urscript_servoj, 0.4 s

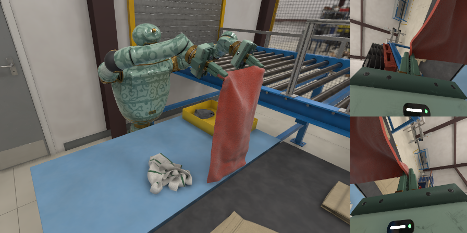R joints 126 18 -95 61 -134 58 -47, 778 -106 474, 93 12 -34, 35 -8 93, 3. L joints 122 19 -88 61 -138 61 -52, 780 115 475, 93 -13 -34, -36 -10 -93, 3. Torso joints 264. Base. Camera 1185 -648 655, -68 57 -46, 63 78 3
servoj([2.1919, 0.3066, -1.6588, 1.0640, -2.3393, 1.0084, -0.8285]) # right
rq_move(248) # right
servoj([2.1293, 0.3234, -1.5316, 1.0566, -2.4087, 1.0576, -0.9027]) # left
rq_move(248) # left
set_torso([0.264])
set_base([0.000, 0.000, 0.0000])

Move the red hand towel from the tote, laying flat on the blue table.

servoj([2.2661, 0.4604, -1.7334, 1.4389, -2.3279, 1.1739, -0.7055]) # right
rq_move(255) # right
servoj([2.1721, 0.4850, -1.5816, 1.4329, -2.4160, 1.2669, -0.8028]) # left
rq_move(255) # left
set_base([0.000, 0.000, 0.0001])
